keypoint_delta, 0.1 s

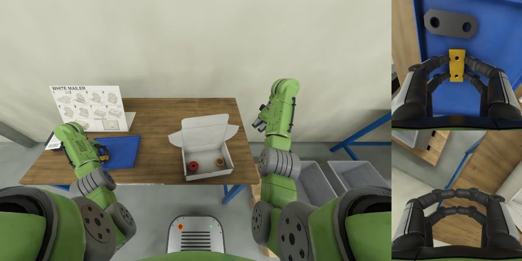R 355 561 452, 0 100 1, -83 0 -55, 0, tips 18 -8 130, 18 5 130, -18 6 130, -18 -7 130. L -547 704 343, 0 100 0, -18 0 98, 22, tips 18 19 145, 18 -19 145, -18 -19 145, -18 19 145. Base. Head 0 52. Camera 722, 0 79 61, 100 0 0

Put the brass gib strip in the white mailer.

R500500500t500501499i500497499m500497499r500503499 L499498500503500484498500516t500473487i500537480m500537480r500462480 B500500500
